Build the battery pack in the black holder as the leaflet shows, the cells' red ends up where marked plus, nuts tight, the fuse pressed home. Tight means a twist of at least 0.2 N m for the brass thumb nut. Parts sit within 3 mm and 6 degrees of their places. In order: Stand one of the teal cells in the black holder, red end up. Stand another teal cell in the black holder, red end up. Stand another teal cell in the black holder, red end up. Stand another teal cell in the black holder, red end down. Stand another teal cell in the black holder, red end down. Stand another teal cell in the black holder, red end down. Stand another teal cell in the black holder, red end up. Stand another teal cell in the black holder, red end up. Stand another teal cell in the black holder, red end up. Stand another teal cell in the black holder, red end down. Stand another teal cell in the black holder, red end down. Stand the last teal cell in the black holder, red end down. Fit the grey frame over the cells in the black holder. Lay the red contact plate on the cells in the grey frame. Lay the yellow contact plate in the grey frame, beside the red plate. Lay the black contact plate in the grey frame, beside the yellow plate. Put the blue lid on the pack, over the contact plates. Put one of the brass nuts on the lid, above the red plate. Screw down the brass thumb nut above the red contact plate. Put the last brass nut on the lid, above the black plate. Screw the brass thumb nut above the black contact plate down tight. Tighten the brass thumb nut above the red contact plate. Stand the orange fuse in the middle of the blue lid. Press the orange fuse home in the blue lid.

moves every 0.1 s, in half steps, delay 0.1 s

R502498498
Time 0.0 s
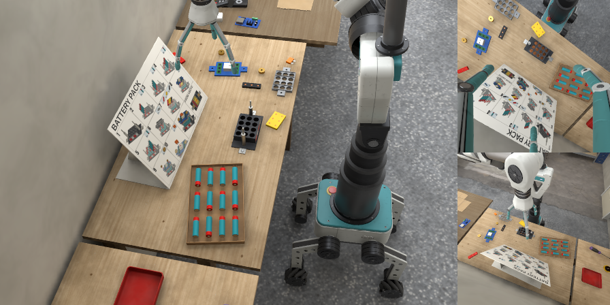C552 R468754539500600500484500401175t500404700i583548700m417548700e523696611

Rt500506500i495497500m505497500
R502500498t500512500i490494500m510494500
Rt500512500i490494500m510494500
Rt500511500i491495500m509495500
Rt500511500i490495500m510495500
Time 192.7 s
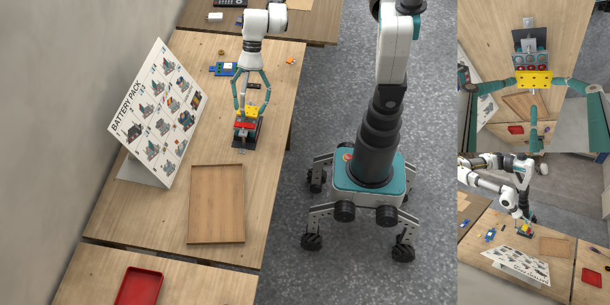C552 R494814538489587453572474436073t500455699i539524700m467519699e531728656

hold
hold
hold
hold
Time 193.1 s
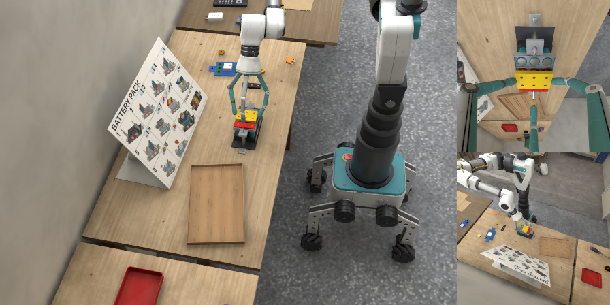C552 R493818537489586450576475440073t500455699i539524700m467519699e530732657

R502500498
R502504500
R502506500
R502508500500500498500
R502510500
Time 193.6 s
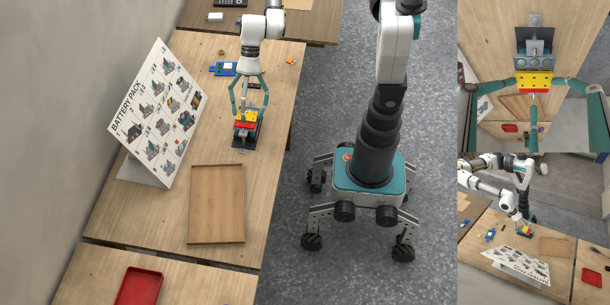C552 R493819537489586450576475440073t500455699i539524700m467519699e530732657

R502510498
R502510498
hold
R502498498
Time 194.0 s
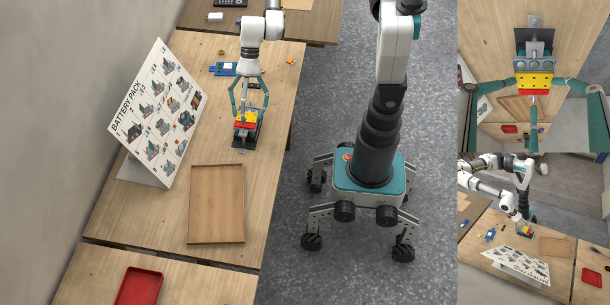C552 R493820537490586450576474440073t500455699i539524699m467519699e530733657

hold
Ri496492499
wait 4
Rt500503500i498496500
Rt500499500i500501500
Ri501501500m499501500
Rt500498500i501501500m498501500
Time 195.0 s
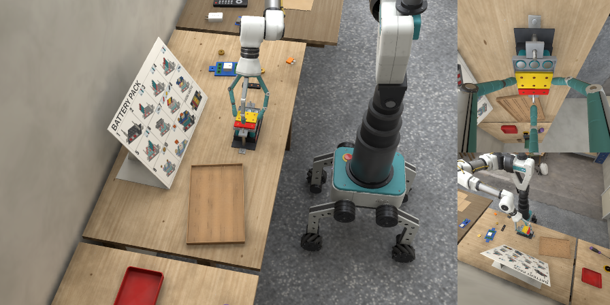C552 R493820537490586450576474440074t500454699i539525700m467519699e530733657

Rt500498500i502500500m497502500
Rt500496500i503501500m496502500
Rt500492500i507503500m488507500
Ri506502500
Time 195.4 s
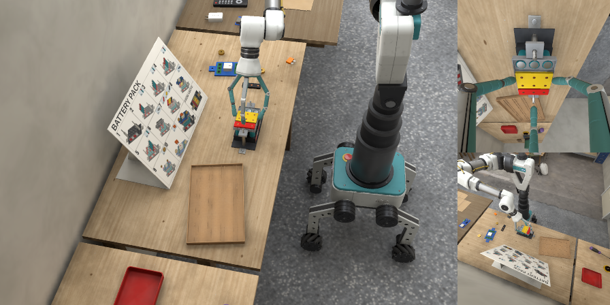C552 R493820537490586450576474440080t500451699i541526700m464521699e530733657

Rt500498500i503500500
hold
hold
R502474500m500500501
R503452508504496502500t500501500m501499501
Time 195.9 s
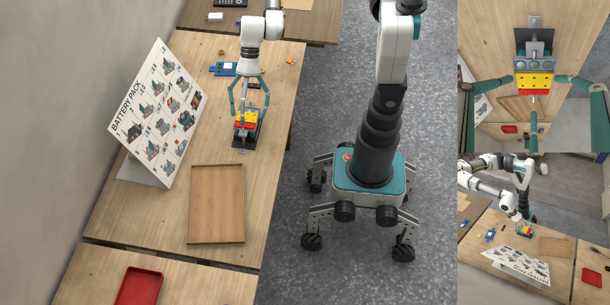C552 R493820537490586450576474440095t500446699i547527700m454527699e530733657

R505444538513482509500t500505500i494496500m507496500
R510452573521466514500t500501500i499499500m501499500
R514468603529452518500e534460546
R517482619533446518500e538466549
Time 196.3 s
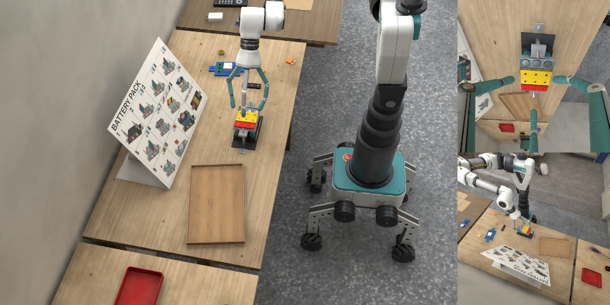C552 R493813543490588454581480445087t500449699i543525700m458524699e532729660

R518492625537440517500e536472545
R516496627537438515500e535476543
R516502627537438511500e533486544
R516512625537438509500e531490540
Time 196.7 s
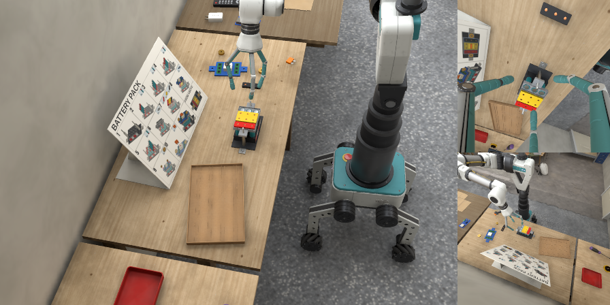C552 R496812561493594467594495467092t500448699i545526700m455526700e539723668

R515530621535438505500e525500534
R513548615532440504500
R514566605530446500500
R513580591526452500500
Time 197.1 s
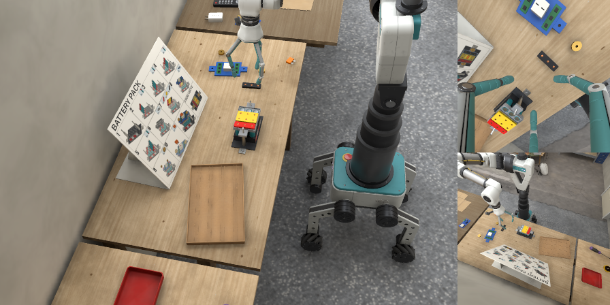C552 R498815583496599484600504502092t500448699i545526700m455526700e543723674

R510576573520462498500
R508562554516472499500
R504536532510484499500
hold
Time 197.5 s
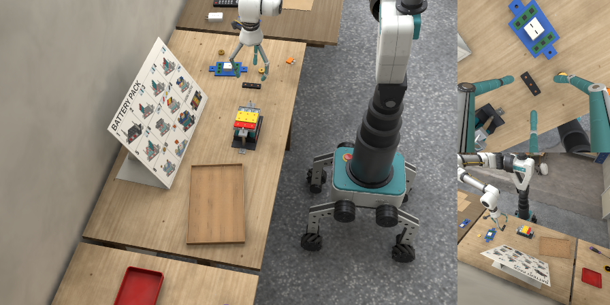C552 R500828600500600497596501529092t500448699i545526700m455526700e544728678

hold
hold
hold
R502514498e498502498
R500528496500498500500
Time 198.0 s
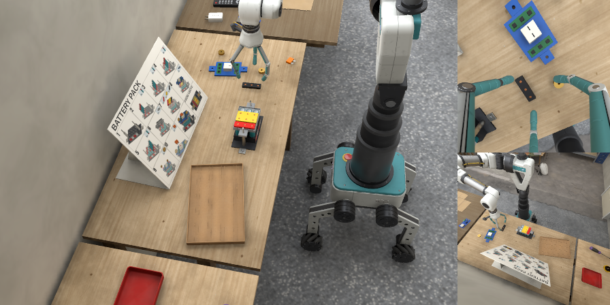C552 R500831602500600500595500533092t500448699i545526700m455526700e544729678

R500538496
R500540496
R502538498
R502534498
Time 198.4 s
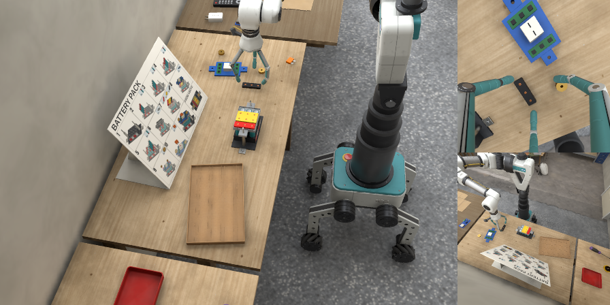C552 R500836602500600500594500533092t500448699i545526700m455526700e542731677

R502522498
hold
hold
Rt500503500i497499500m502499500
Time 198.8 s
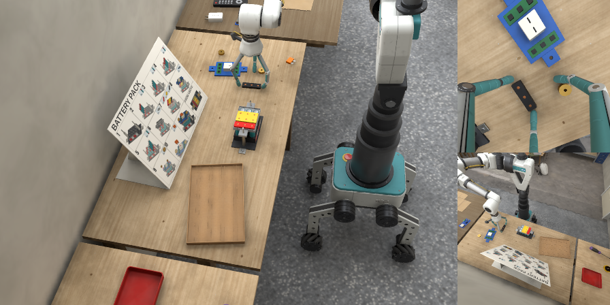C552 R500841602500600500594500533092t500448699i545526700m455526700e542734677

Rt500509500i493496500m507496500
Rt500501500i499499500m501499500
Rt500505500i492496500m507496500
Ri493496499m507496499
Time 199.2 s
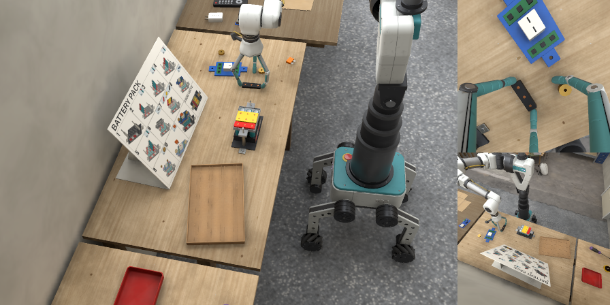C552 R500841602500600500594500533084t500452699i542524699m458524700e542734677

Rt500506499m507496499
Rt500507499i495497499m507494499
Ri497498500
Rt500506500m506493499
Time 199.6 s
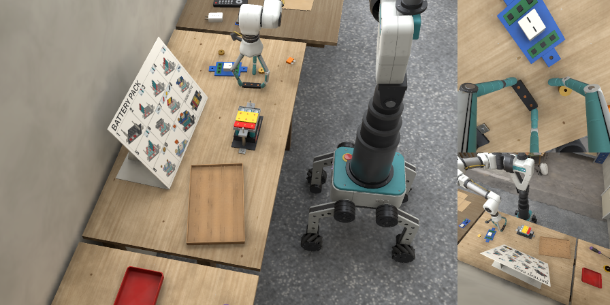C552 R500841602500600500594500533074t500455699i534519698m462524699e542734677

hold
hold
R502476498
R502452494
R501426484
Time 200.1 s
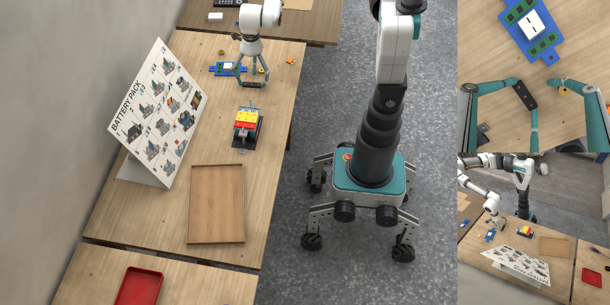C552 R500839602500600500594500533073t500455699i533519699m462524699e542734677

R500410470502502500500m505492499
R499398454e498440472
R497392438e491438459
R498398420500504500500e484440445
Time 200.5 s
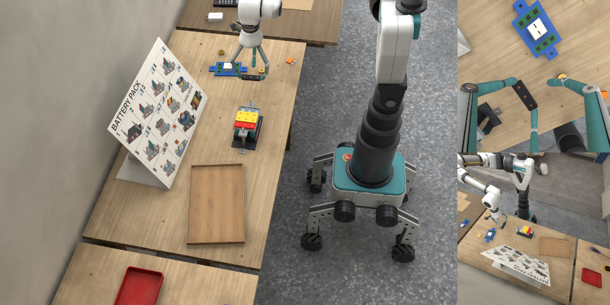C552 R500825597500600500595500533073t500455699i533519699m461524699e542727675

R496414400500504500500e473452430
R495442384500504500500e461466413
R494468372500504500500e454480399
R494492366500506500500
